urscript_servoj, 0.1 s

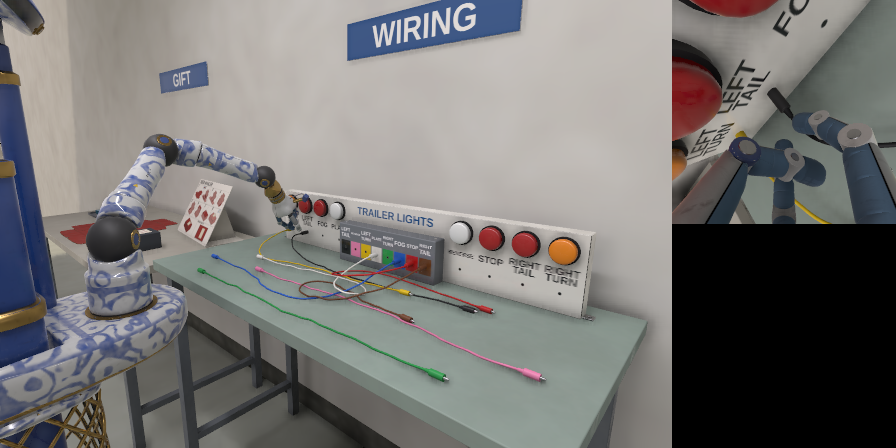R joints -41 51 -61 89 79 39 130, 727 45 84, 62 4 -78, -78 -3 -62, 24, tips 0 26 112, 15 9 147, -15 9 146. Torso joints 501. Base. Camera -343 -999 426, 76 61 -22, 62 -78 -1
servoj([-0.7219, 0.8945, -1.0583, 1.5484, 1.3716, 0.6805, 2.2663])
rq_move(211)
set_thumb([0.000, 0.026, 0.112])
set_index([0.015, 0.009, 0.147])
set_middle([-0.015, 0.009, 0.146])
set_torso([0.501])
set_base([0.000, 0.000, 0.0000])

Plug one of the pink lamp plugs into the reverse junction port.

servoj([-0.6755, 0.7520, -1.0066, 1.6746, 1.4143, 0.7339, 1.9544])
rq_move(212)
set_index([0.015, 0.008, 0.147])
set_middle([-0.016, 0.009, 0.146])
set_base([0.000, 0.000, -0.0003])
